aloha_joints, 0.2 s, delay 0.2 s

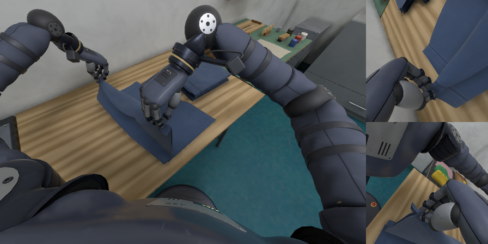R joints 81 6 -64 100 124 -83 -48, 290 107 210, -18 12 -98, -80 56 22, 0, tips 14 39 124, 21 52 126, 3 48 126, -13 47 122, -28 49 109. L joints 71 77 -58 95 83 -80 -24, 510 474 123, -10 34 -94, -79 55 28, 0, tips 18 -38 124, 22 -55 126, 6 -52 126, -12 -47 122, -28 -49 109. Torso joints 588. Base. Head 12 56. Camera 120 15 487, 55 12 -83, 21 -98 0
[1.236, 1.342, -1.016, 1.656, 1.454, -1.395, -0.423, 0.00, 0.018, -0.038, 0.124, 0.022, -0.055, 0.126, 0.006, -0.052, 0.126, -0.012, -0.047, 0.122, -0.028, -0.049, 0.109, 1.416, 0.110, -1.124, 1.741, 2.157, -1.457, -0.833, 0.00, 0.014, 0.039, 0.124, 0.021, 0.052, 0.126, 0.003, 0.048, 0.126, -0.013, 0.047, 0.122, -0.028, 0.049, 0.109, 0.588, 0.000, 0.000, 0.000, 0.209, 0.979]

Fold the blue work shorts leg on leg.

[1.250, 1.238, -1.043, 1.587, 1.389, -1.465, -0.409, 0.00, 0.021, -0.075, 0.104, 0.019, -0.033, 0.115, 0.005, -0.039, 0.120, -0.012, -0.048, 0.122, -0.027, -0.050, 0.109, 1.330, 0.179, -1.131, 1.705, 2.157, -1.493, -0.956, 0.00, 0.021, 0.077, 0.103, 0.019, 0.030, 0.115, 0.005, 0.037, 0.119, -0.013, 0.047, 0.122, -0.028, 0.050, 0.109, 0.588, 0.000, 0.000, 0.000, 0.209, 0.979]
